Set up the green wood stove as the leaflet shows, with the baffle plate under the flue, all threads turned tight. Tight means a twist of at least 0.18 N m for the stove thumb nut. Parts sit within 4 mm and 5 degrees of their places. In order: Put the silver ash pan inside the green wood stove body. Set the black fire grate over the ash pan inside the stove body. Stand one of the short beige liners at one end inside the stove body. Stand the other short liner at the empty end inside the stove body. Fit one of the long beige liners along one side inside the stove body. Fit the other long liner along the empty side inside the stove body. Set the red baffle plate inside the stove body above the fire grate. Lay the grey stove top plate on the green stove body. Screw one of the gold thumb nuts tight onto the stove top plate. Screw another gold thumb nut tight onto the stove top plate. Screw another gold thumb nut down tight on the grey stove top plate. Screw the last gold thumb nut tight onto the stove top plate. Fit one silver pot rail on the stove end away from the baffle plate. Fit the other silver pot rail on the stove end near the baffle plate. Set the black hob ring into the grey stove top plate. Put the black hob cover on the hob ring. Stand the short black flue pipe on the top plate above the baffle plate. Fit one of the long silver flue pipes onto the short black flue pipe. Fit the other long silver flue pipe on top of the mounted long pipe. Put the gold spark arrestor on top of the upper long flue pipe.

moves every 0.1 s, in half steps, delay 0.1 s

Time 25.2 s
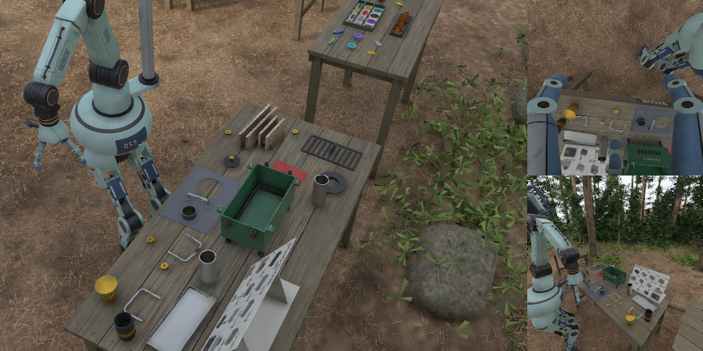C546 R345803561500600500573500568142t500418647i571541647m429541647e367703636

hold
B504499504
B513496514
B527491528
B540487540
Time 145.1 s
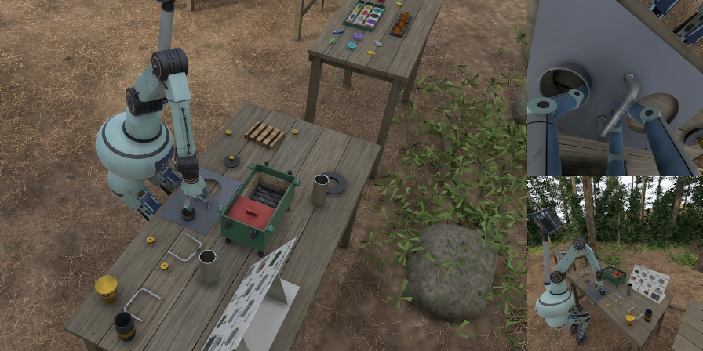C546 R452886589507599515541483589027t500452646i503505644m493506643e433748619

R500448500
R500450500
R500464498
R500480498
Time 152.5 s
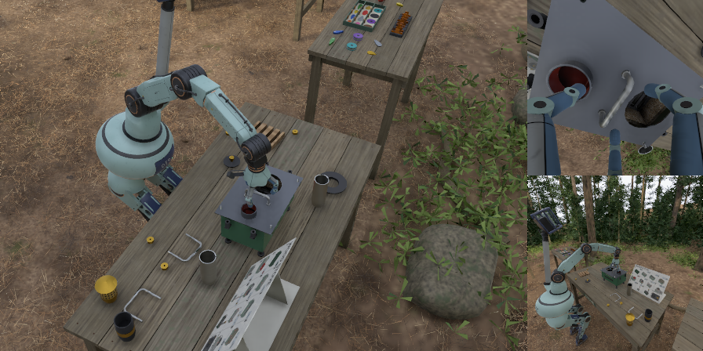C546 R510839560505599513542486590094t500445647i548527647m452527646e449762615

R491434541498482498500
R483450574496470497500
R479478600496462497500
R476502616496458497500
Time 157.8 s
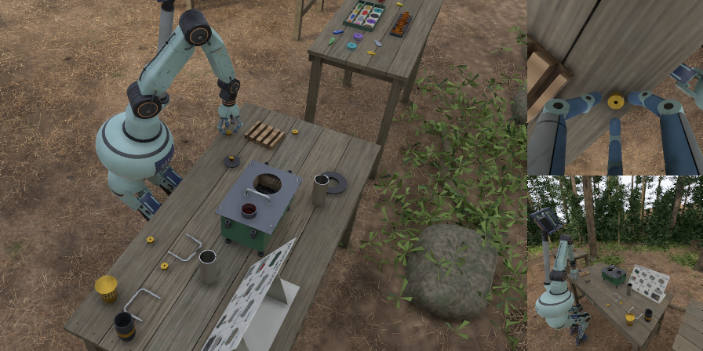C546 R479886699500600500403500526045t500469647i526515647m474515646e450746675

R500516500
R500514500
R500510500
R500506500
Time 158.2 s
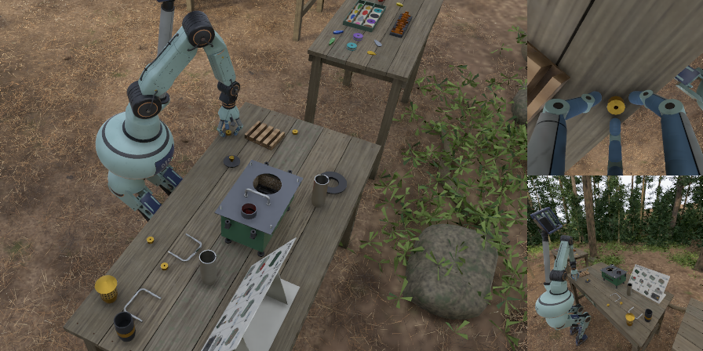C546 R479889699500600500403500526046t500469647i527516647m474515646e452747676

hold
hold
hold
Rt500505500i496498500m504498500
hold
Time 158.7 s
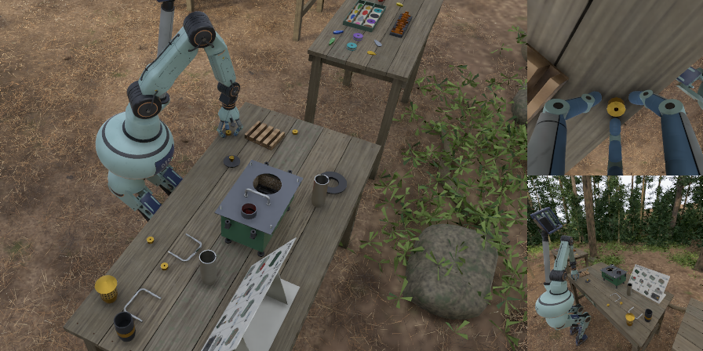C546 R479890699500600500403500526046t500469647i527516647m474515646e453748676

Rt500506500i496498500m504498500
Rt500506500i496497500m504498500
Rt500505500i496497500m504498500
Rt500505500i496497500m504498500
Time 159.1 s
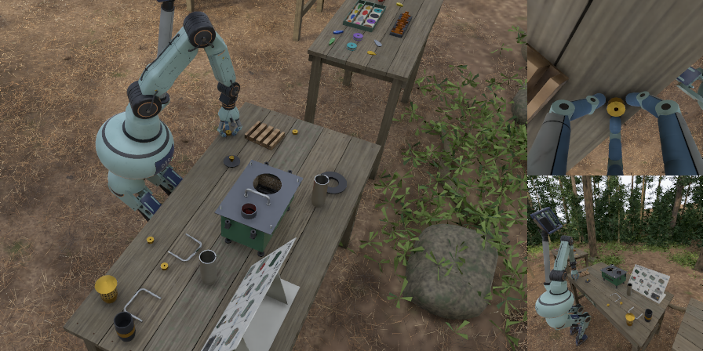C546 R479890699500600500403500526034t500476647i522513647m478513646e453748676

Rt500505500i496498500m504497500
Rt500505500i496498500m504497500
Rt500505500i495498500m504497500
Rt500501500i499499500m501500500
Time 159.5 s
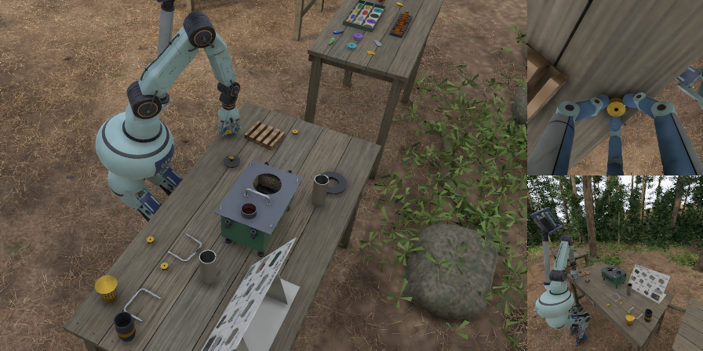C546 R479890699500600500403500526024t500482647i518511647m482510647e453748676

Rt500505497i494496497m506497497
Rt500509495i489493494m511494494
Rt500512494i486492492m514492492
Rt500510495
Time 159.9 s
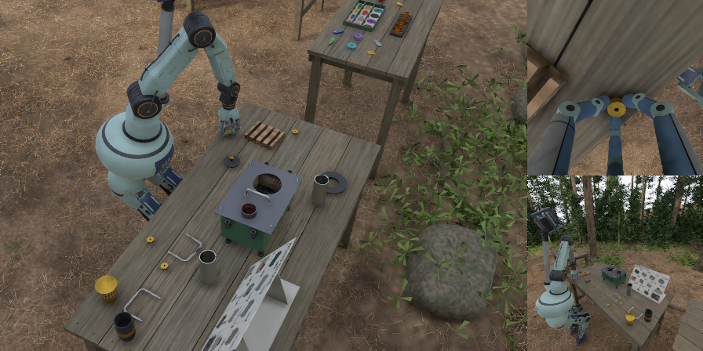C546 R479890699500600500403500526022t500483646i517510646m483510646e453748676

R500494500m513493494
R500482500m513494494
R501462492500502500500
R502436478500508500500
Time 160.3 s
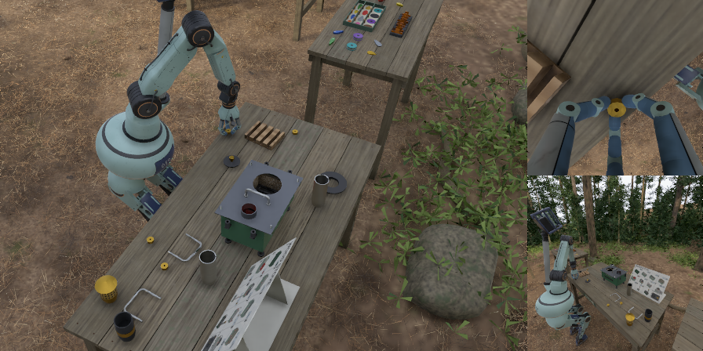C546 R479888699500600500403500526021t500484646i517510646m483509646e451747676

R502422456500516500500
R501426433500520500500
R505432416500522502500
R506440406498524502500
